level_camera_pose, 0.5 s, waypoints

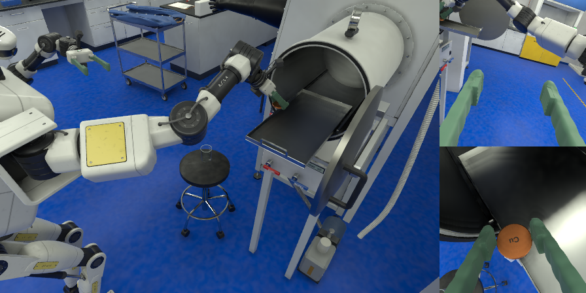R 258 561 951, 64 71 31, 45 -2 -89, 48. L -496 505 1076, 72 7 -69, -68 -12 -73, 80. Camera 1788, 2 65 76, 100 -3 0
R564640488564571531545498411048 L376626519572507431432488427080

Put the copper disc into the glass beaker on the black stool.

R535639490539570560584500446039 L388633518574509434443457430045
